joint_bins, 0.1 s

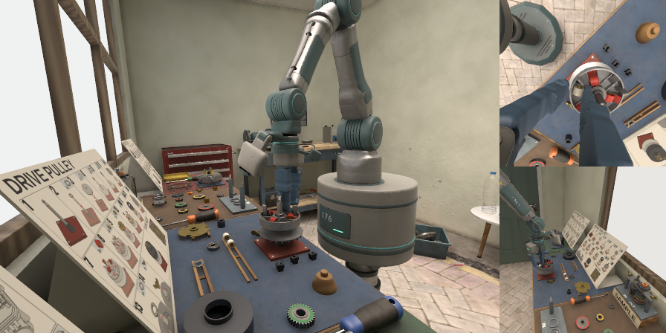R joints -16 19 125 1 32 81, 451 120 99, 6 2 -100, 91 41 6, 25. Torso joints 181. Base. Camera 789 606 300, -44 -88 -16, -89 46 -5

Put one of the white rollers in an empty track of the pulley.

128 126 128 128 130 128 70 128 128 128 128
